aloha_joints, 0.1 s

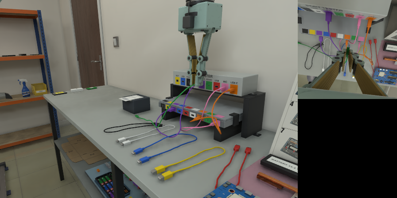R joints 29 41 73 1 67 -30, 820 -438 225, -1 2 -100, 0 -100 -2, 9. Torso joints 22. Camera 268 -917 343, 56 79 -25, 81 -59 -4
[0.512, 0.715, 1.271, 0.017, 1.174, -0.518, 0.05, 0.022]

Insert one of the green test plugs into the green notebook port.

[0.528, 0.731, 1.239, 0.002, 1.173, -0.534, 0.00, 0.022]
